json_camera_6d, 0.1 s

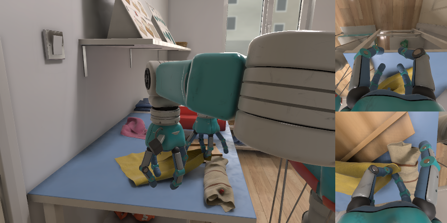R 122 137 764, 0 97 24, 25 23 -94, 0, tips 0 -5 119, 75 0 122, 0 8 121, -76 0 122. L -5 143 504, 0 97 24, -82 14 -56, 44, tips 0 29 123, 29 0 123, 0 -29 123, -29 0 123. Base. Camera 371, 0 -97 -24
{"right": {"position": [0.122, 0.137, 0.764], "rotation": [0.967, -0.057, 0.248, 0.255, 0.229, -0.940], "gripper": 0.000, "thumb": [0.000, -0.005, 0.119], "index": [0.075, 0.000, 0.122], "middle": [0.000, 0.008, 0.121], "ring": [-0.076, 0.000, 0.122]}, "left": {"position": [-0.005, 0.143, 0.504], "rotation": [0.572, 0.197, -0.796, -0.820, 0.136, -0.556], "gripper": 0.044, "thumb": [0.000, 0.029, 0.123], "index": [0.029, 0.000, 0.123], "middle": [0.000, -0.029, 0.123], "ring": [-0.029, 0.000, 0.123]}, "base": [0.000, 0.000, 0.000]}

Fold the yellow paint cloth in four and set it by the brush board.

{"right": {"position": [0.146, 0.134, 0.762], "rotation": [0.951, -0.076, 0.298, 0.308, 0.226, -0.924], "gripper": 0.000, "thumb": [0.000, 0.008, 0.110], "index": [0.076, 0.000, 0.121], "middle": [0.000, -0.017, 0.102], "ring": [-0.076, 0.000, 0.122]}, "left": {"position": [-0.005, 0.143, 0.504], "rotation": [0.572, 0.197, -0.796, -0.820, 0.136, -0.556], "gripper": 0.044, "thumb": [0.000, 0.029, 0.123], "index": [0.030, 0.000, 0.123], "middle": [0.000, -0.028, 0.123], "ring": [-0.030, 0.000, 0.123]}, "base": [0.000, 0.000, 0.000]}
